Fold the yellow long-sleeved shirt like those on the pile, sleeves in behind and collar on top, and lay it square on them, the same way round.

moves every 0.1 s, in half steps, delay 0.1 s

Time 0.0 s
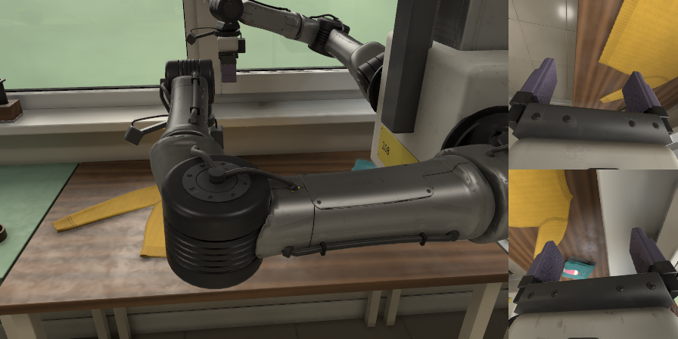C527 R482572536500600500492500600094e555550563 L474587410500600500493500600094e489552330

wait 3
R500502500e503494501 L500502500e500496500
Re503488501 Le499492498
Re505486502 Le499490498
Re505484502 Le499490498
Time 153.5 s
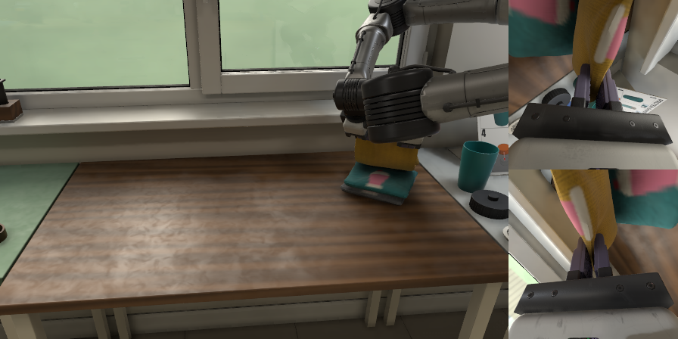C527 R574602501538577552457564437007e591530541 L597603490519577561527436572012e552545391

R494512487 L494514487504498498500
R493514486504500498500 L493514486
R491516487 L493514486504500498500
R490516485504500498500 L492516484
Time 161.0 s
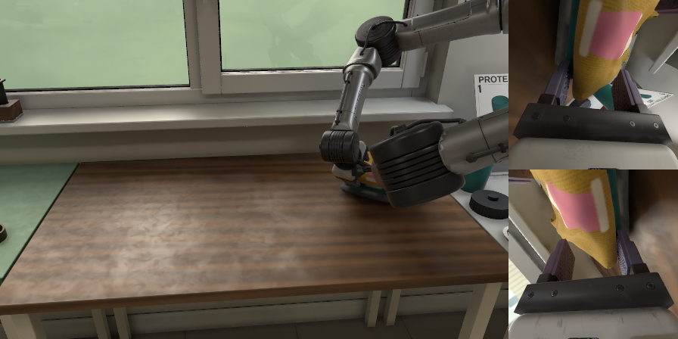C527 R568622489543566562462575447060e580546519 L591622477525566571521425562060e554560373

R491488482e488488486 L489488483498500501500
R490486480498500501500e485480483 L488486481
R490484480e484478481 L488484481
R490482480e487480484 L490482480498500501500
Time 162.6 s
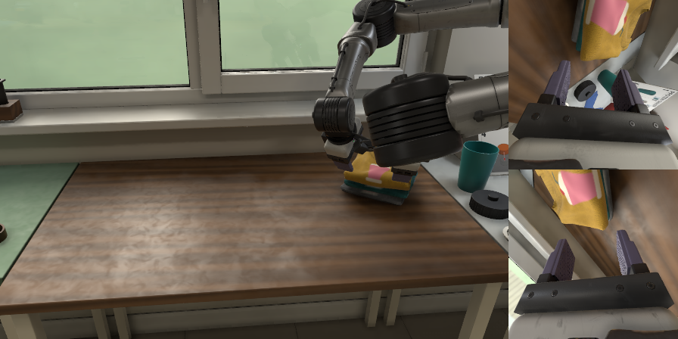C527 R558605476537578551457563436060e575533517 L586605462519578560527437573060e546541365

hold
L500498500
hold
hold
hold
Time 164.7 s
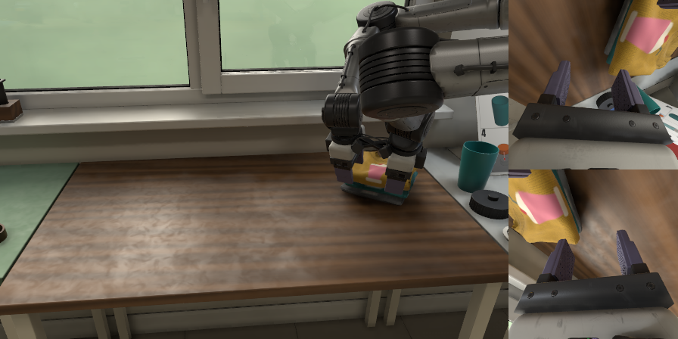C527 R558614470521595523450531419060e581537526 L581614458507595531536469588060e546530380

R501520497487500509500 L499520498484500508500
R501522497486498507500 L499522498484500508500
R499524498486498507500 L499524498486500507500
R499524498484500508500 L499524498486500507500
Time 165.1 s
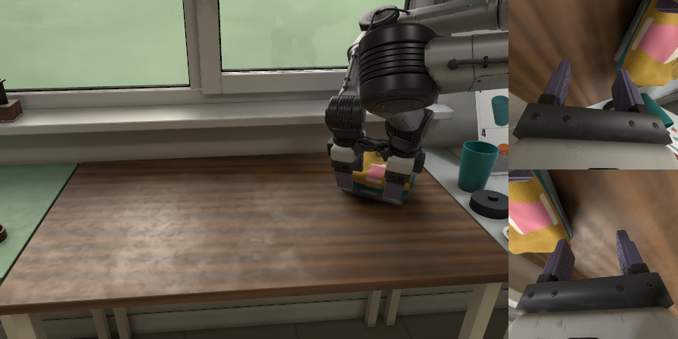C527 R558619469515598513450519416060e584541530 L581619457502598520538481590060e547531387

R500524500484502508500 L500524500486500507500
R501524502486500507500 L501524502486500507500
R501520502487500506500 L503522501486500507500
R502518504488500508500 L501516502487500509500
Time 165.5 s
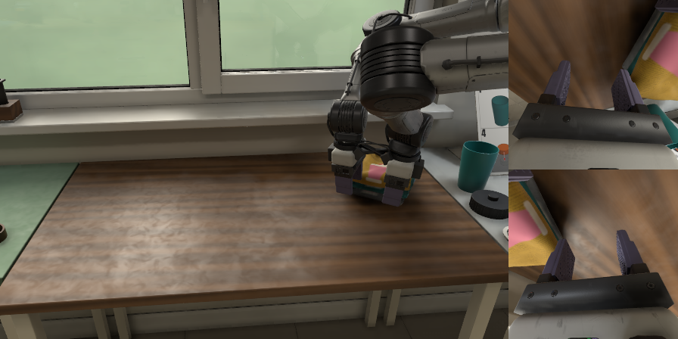C527 R558624469510599503449508415060e589544534 L581624457497599509539493592060e550533393

R503512505490500507500 L503512505490500507500
R505508511491500504500 L505508511491500504500e511512521
R509504518 L511504517e510526511
R513502527 L515502526e511526513
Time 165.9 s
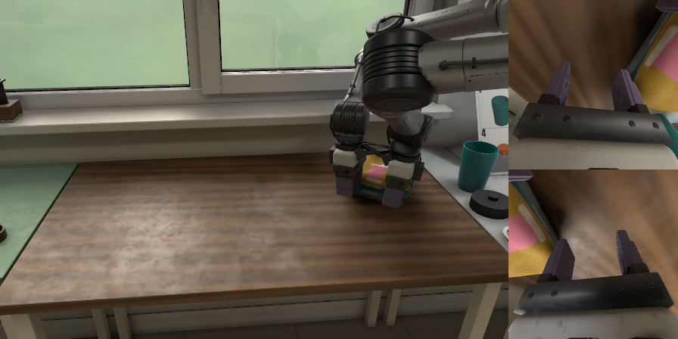C527 R559625471507600497448501414060e591545537 L582626459493600503539500592060e552534397

R515500526 L514500529e511522513
R514498524 L513496525e510520511
R511494521 L511494521e508518507
R510494520 L509496518e507516505
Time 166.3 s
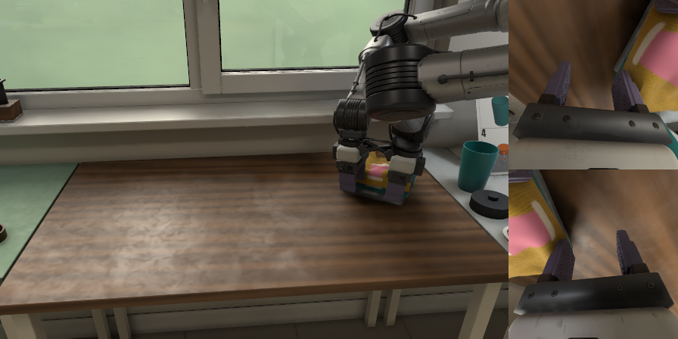C527 R562625477507600497448501414060e596544542 L585625465493600503539500592060e554540400

L506498513e504510504
R502500504 Le502506499
hold
hold
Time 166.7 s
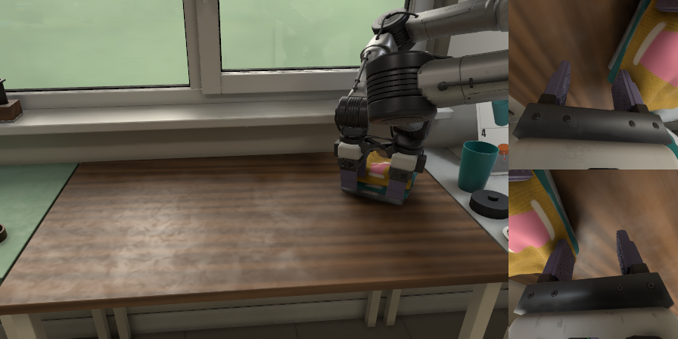C527 R562624478507600497448501414060e597543543 L586625466493600503539500592060e555542400

hold
hold
R495500489 L493498490
R490500480 L488498481
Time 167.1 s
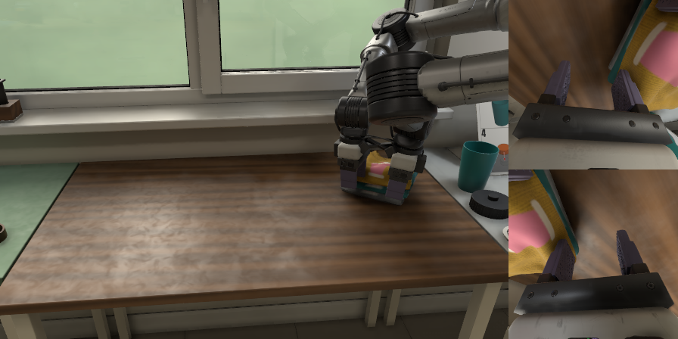C527 R563625478507600497448501414060e597543543 L586625466493600503539500592060e555542400

R487498473498500501500 L485498474
R487498473 L487500473
R487498478500500500500 L488498477
R487494479502500499500 L492494479502500499500
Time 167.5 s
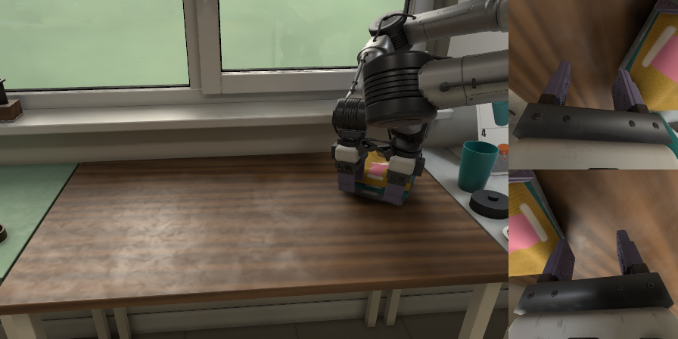C527 R559624472507600496448500414060e593544539 L582624460493600503539500592060e552540395

R487486484504500498500 L496486482504500498500
R487476488504500498500e480480487 L498476483504500498500
R487464493505500497500 L497466486504500498500e487470482
R488456495505500497500 L499456489505500497500
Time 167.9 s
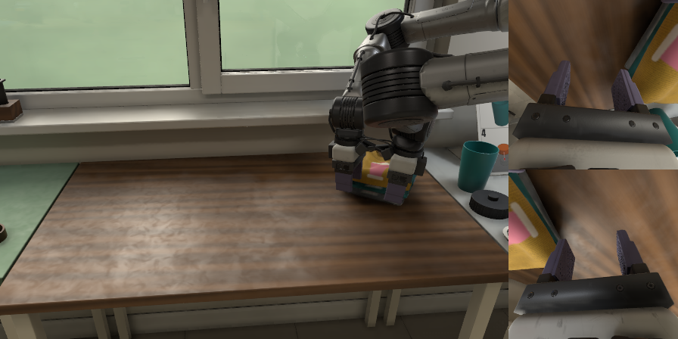C527 R557619470508600499448503414060e589541536 L582620457494600506539497592060e549537390

R489452496505500497500 L500452491505500497500
R491454496505500497500 L502454490504500496500
R490456498505500497500 L502458490505500497500
R488460499505500497500 L502460490504500498500
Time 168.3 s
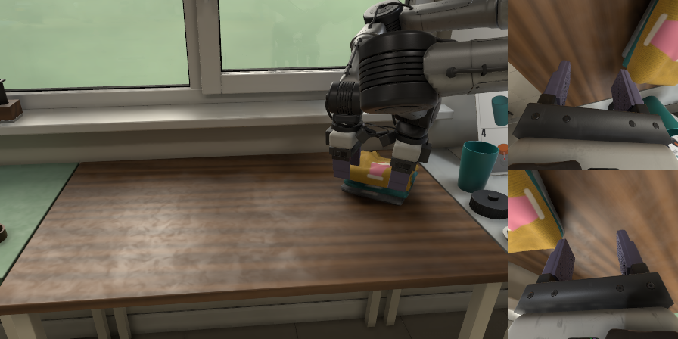C527 R555610469510599503448508415060e587536535 L582610455496599510539492592060e547531385

R489460501 L503462492504500498500
R492462502503500496500 L504462494504500498500
R492464502503500496500 L506466495504500498500
R492468502504500498500 L506466495504500498500e496474493
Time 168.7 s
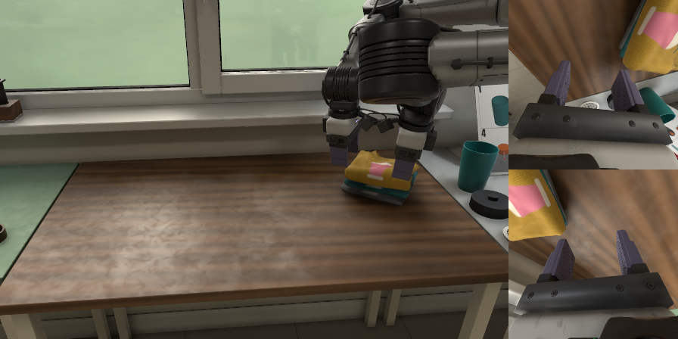C527 R553602469512599505449510415060e586532535 L583603453497599512539490592060e546527382

R494470501504500498500 L506468495503500496500
R495470503504500498500 L507472496503500496500
R496474500504500498500 L506476499
R496478502 L506480499502500499500
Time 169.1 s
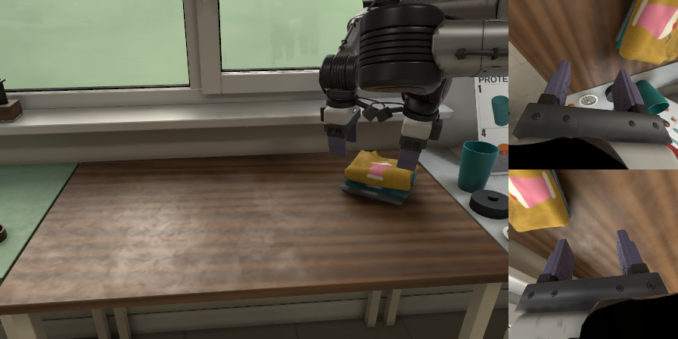C527 R552596469513599508449513415060e585529534 L584596452499599515539487591060e545523380

L504488498
R498496501
L500498500
hold
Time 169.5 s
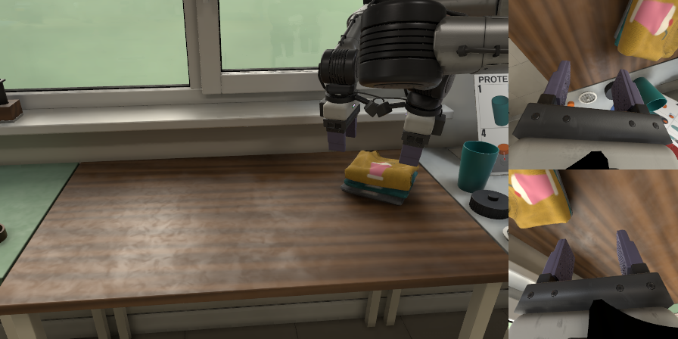C527 R551594469513599508449514415060e585527534 L585594452499599515539486591060e545521379

hold
hold
hold
hold
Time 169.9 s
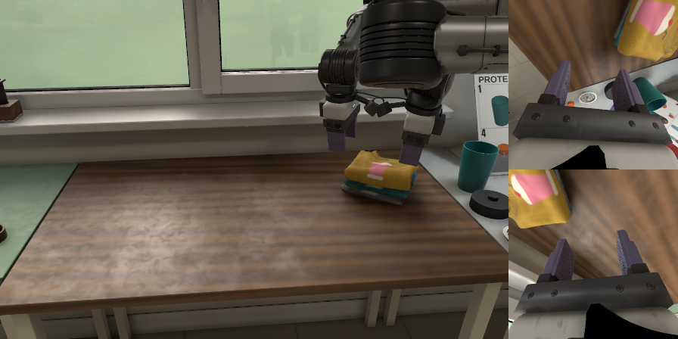C527 R551594469513599508449514415060e585527534 L585594452499599515539486591060e545521379

hold
hold
hold
hold
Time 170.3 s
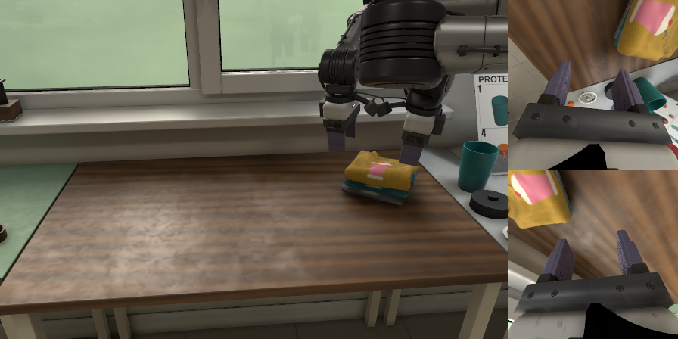C527 R551594469513599508449514415060e585527534 L585594452499599515539486591060e545521379

done
